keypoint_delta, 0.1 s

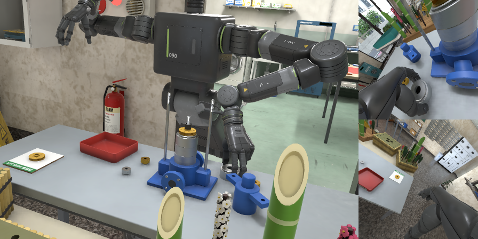R -376 132 1250, 0 100 0, -50 0 -86, 96, tips 15 -12 123, 21 106 124, 4 106 125, -13 107 122, -28 104 102. L 186 435 863, 0 100 0, -25 0 97, 64, tips 15 -8 124, 24 -87 126, 6 -86 125, -10 -43 56, -22 -42 51. Base. Camera 455, 2 31 95, 100 -7 0

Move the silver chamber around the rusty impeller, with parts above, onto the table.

R500500500500500500500500500 L500500500498499504500499495t500502500i500500500m500499500r500502506l500502505 B500500500
